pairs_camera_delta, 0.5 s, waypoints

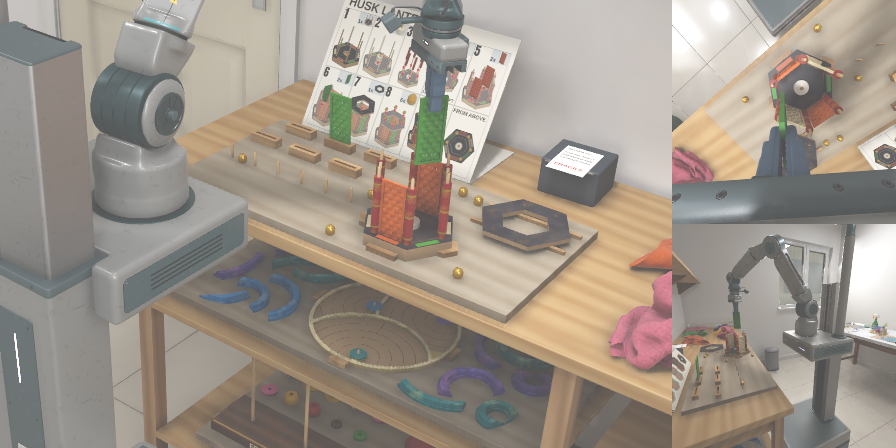R 160 -199 1840, -5 87 49, -36 -48 80, 4. Base. Camera 1027, 5 -87 -50

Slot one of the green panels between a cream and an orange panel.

position x=+5 y=+32 z=+3 rotation rx=+0.1 ry=-2.3 rz=-1.8 grip=-4 | base forward=+0 left=+0 turn_left=+0.0
